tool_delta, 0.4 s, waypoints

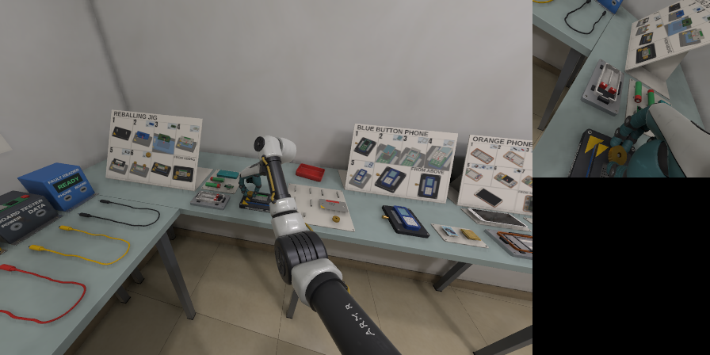R -40 421 551, 0 100 0, -93 0 38, 17, tips 15 30 124, 24 61 125, 6 63 125, -10 40 63, -21 40 57. Base. Camera 461, 3 53 85, 100 -5 0

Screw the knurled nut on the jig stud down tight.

R500500500500500544485t503528489i497485495m500488495r500500497l501501497 B500500500
